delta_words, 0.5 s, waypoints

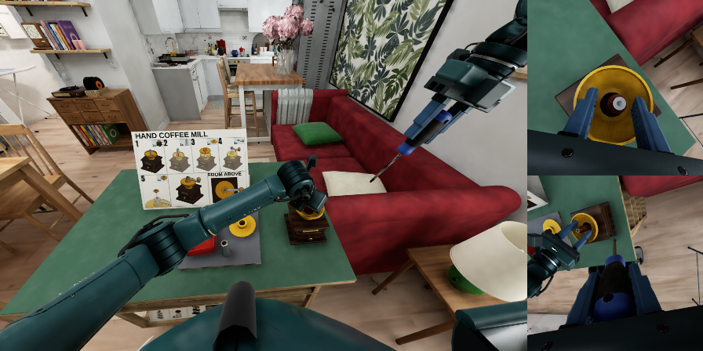R 327 171 335, -29 96 3, 96 29 5, 33. L 144 421 364, 38 84 39, 73 -1 -68, 40. Base. Head -6 40. Camera 1407, 0 64 77, 100 0 0

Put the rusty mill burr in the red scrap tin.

R right 0 close 33 L down 2 close 40 B500500500 E499500
